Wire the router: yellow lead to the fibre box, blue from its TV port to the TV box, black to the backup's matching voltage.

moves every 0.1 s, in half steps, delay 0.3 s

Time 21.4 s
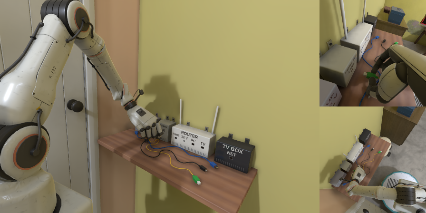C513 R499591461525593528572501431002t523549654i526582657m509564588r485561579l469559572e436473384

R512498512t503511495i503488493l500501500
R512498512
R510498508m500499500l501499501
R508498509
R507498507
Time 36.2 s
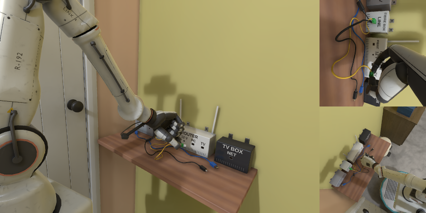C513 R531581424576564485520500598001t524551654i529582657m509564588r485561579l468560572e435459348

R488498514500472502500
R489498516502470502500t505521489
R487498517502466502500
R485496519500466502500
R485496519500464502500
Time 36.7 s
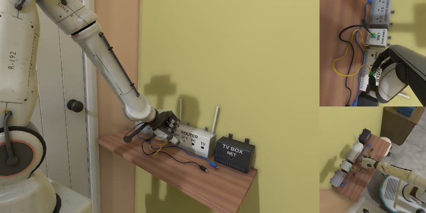C513 R527580430577563508489500599001t524551654i529582657m509564588r485561579l468560572e434459345

R485496519500464502500
R485498519500464502500
R485498521500464502500
R487498518500464502500
R489498516500466502500
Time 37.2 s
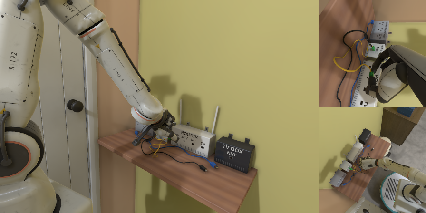C513 R523579436572563530461500592001t525551654i529582657m509564588r485561579l468560572e438459346

R491498516500470502500
R492498514500474502500
R492498512500478502500
R493498509500484502500
R495498507500488502500
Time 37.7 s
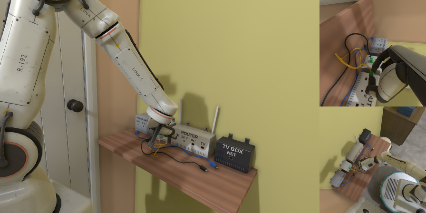C513 R519578443557563553432500573001t525551654i529582657m509564588r485561579l468560572e445461349

R499496504500492500500t505521489
Rt505517492i500483490r500501499
Rt504513494i499487493m500501498r500502498l500501499
Rt504510496i500491495r500501498
Rt502510495m500501500r500500499l501500500
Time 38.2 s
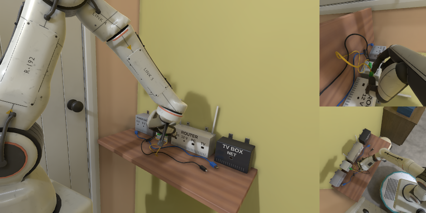C513 R517578446548564560422500562001t525550654i529582657m509564588r485561579l468560572e450463351

Ri501492496m500500501r500500501
hold
hold
hold
hold
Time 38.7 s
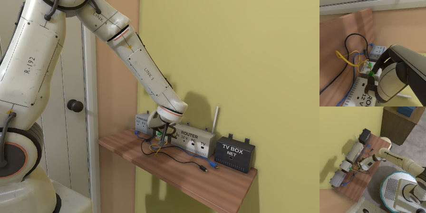C513 R517578446548564560422500562003t528550654i526583656m509565588r486562579l469560571e450463351

R505518505498500498500
R511538514495500497500
R515546518495500495500t500510495m500499501r500499500l500499501
R515542518497500494500t500512494i502489495
R516528520497500496500t501515493i503487493
R516514520t501517492i503485492l501500500
R515502518t502519490i504482490
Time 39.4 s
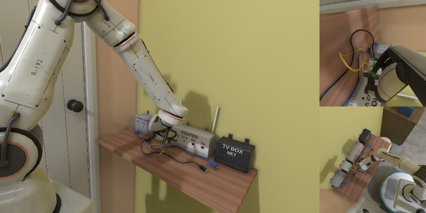C513 R519584449549564559422503562003t528550654i526583656m509564588r486562579l468560572e454465355

R513500514t502518491i503483491
R510498512t501514493i500487493m500501499r499501498l500501499
R508498511t501509496i497490495
R508496511t502509496i500491496r500501499
R508498509l501499501
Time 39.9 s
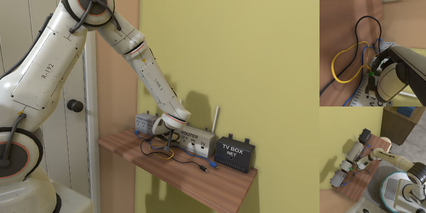C513 R523589454550564558422505562001t526551654i530582657m509564589r486561579l469559572e459469359

R507498507
R507498507
Rt501512495i502489495m500499501r500500501
Rt501515493i502487493
Rt501517492i503485492
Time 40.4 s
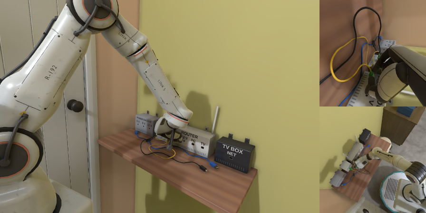C513 R526589457550565558422505562003t526550654i526583656m509565588r486562578l468560571e461470361

Rt502519491i504483491
Rt502522489i504480489
R503500504i503479488
R505500507
R508498511
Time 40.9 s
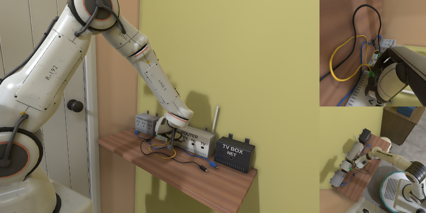C513 R527589457550564558422505562002t527550654i527582656m509564589r486562579l468559572e461470361

R510498512
R510498512
R510498512
R510498512
hold
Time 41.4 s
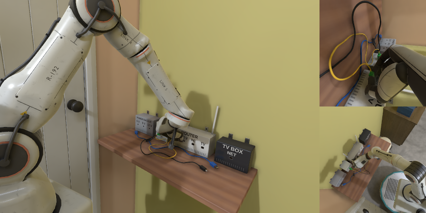C513 R527589459550564558422505562002t527550654i526582656m509564589r486562579l468559572e462471362

hold
R512498512
R514498512
R513498514
R511498514
R506498509
R502498502
R497498496
R495498493
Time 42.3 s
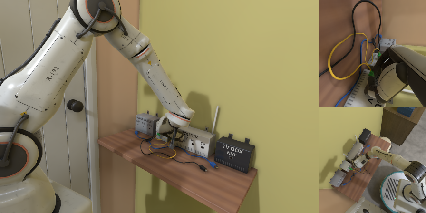C513 R528589459550564558421505562002t528549654i526582655m509564589r486562579l468559572e463471362

hold
Rt500518491i504482490m500501500r499500499
Ri503483490
Rt501520490i504481489
R495498497t502522488i503479487
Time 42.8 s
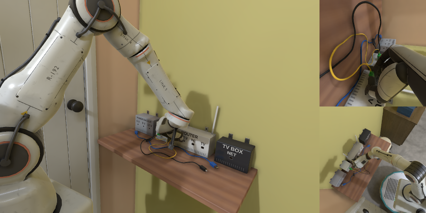C513 R527589458550564558422505562002t527550654i526582656m509564589r486562579l468559572e462470362

Rt502518491i504483490
R498498498
R500498500t502520490i503481489
R503500504t502522488i502479487
R503500506
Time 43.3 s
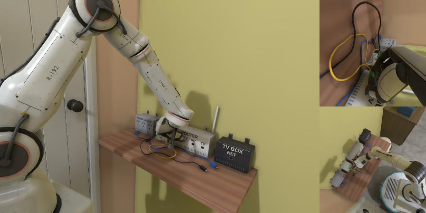C513 R527589458550564558422505562002t526550654i527582657m509565589r485561579l468559572e462470361

R505500505t502522489
R505498505
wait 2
R503498504t501516493i503485492
R500498500t500505498i501495498
Rt500499500i500501500
Rt500498500
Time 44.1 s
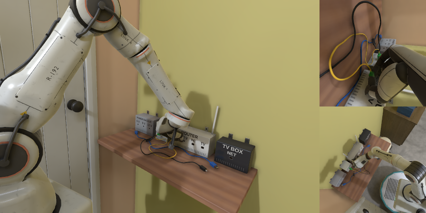C513 R527589459550565558422505562003t526549654i526582656m509565589r485561579l468559572e462471362

Rt500498500i500502500
R500496500t500498500i500502500
R494486491t500495500i499506500m500499503r500499502l500499502
R484474480t499495500i499506500m500499508r500498506l501498505
R474464468t498498500m500499508r501495507l502496506
R467462461m499500509r500498508l502498507
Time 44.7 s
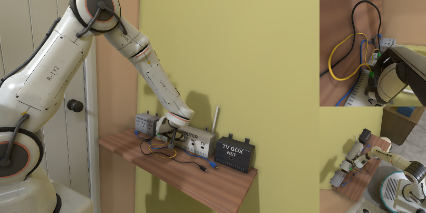C513 R527588459550564558422505562007t526546654i526585656m509565589r485561579l468559572e462471362

R467466461m499499508l501500505
R470476467m500498506r500500506l501500505
R482488481i500499500m500499504r500500503
R495496493m500500503r500500503
Rr500500502l500500501
